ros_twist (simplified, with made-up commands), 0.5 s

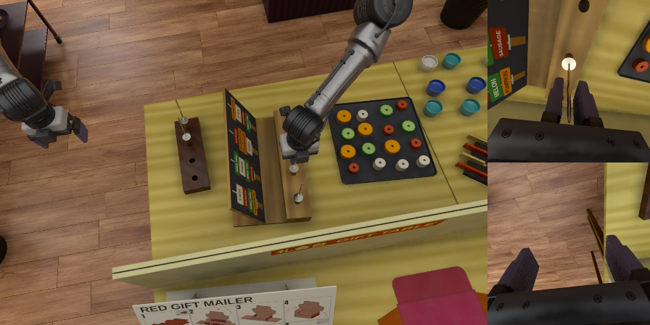R 376 -413 287, 0 0 -100, 0 100 0, 94. L 489 199 177, 0 0 -100, 0 100 0, 18. Base. Camera 877 36 1047, -41 1 -91, 15 99 -5

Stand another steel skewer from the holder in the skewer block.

right_twist: {linear: {x: 0.000, y: 0.000, z: 0.000}, angular: {x: 0.00, y: 0.00, z: 0.00}}
right_gripper: {position: 0.094}
left_twist: {linear: {x: -0.017, y: -0.034, z: 0.130}, angular: {x: 0.00, y: 0.00, z: 0.00}}
left_gripper: {position: 0.018}
cmd_vel: {linear: {x: 0.000, y: 0.000}, angular: {z: 0.000}}
